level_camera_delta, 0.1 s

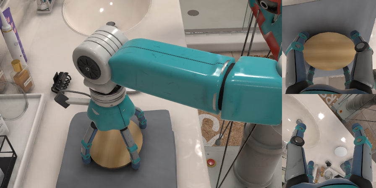R 42 317 908, 0 100 0, 0 0 -100, 126, tips 0 -73 123, 72 0 123, 0 72 123, -72 0 123. L -70 512 392, 0 100 0, -60 -1 80, 121, tips 0 69 124, 66 0 124, 0 -66 124, -66 0 124. Camera 595, -3 70 71, 100 4 0

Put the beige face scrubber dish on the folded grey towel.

R500500500 L500490500500500500505t500504499i506500499m500494499r494500499
